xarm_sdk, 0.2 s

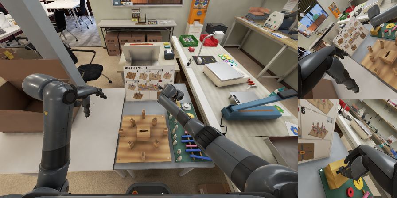R 697 -207 103, 4 -6 -100, 61 -79 7, 20, tips 17 28 123, 25 65 125, 6 65 124, -13 41 67. L 459 254 342, -1 1 -100, -94 34 1, 96, tips 17 13 122, 29 -106 123, 6 -107 125, -18 -107 121. Base. Head 0 49. Camera 129 0 759, 66 0 -75, 0 -100 0
right.set_servo_cartesian([696.6, -207.3, 102.6, 176.0, 0.2, 37.8])
right.set_gripper_position(175)
right.move_thumb(16.8, 28.4, 123.4)
right.move_index(25.1, 64.7, 124.7)
right.move_middle(5.6, 64.6, 124.2)
right.move_ring(-13.1, 40.5, 66.8)
left.set_servo_cartesian([459.4, 253.8, 342.2, 179.3, 0.1, -109.6])
left.set_gripper_position(850)
left.move_thumb(16.9, 12.6, 122.0)
left.move_index(29.1, -106.0, 123.5)
left.move_middle(5.6, -106.9, 124.6)
left.move_ring(-18.0, -107.0, 121.0)
base.move(0.0, 0.0, 0.0)
head.move(-0.1, 48.6)

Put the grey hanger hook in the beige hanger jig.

right.set_servo_cartesian([696.8, -207.3, 95.4, 176.1, 0.2, 37.9])
right.set_gripper_position(174)
right.move_thumb(16.7, 28.5, 123.5)
right.move_index(24.8, 64.9, 124.7)
right.move_middle(5.6, 64.8, 124.2)
right.move_ring(-13.1, 40.5, 66.1)
left.set_servo_cartesian([459.4, 253.5, 342.3, 179.3, 0.1, -109.6])
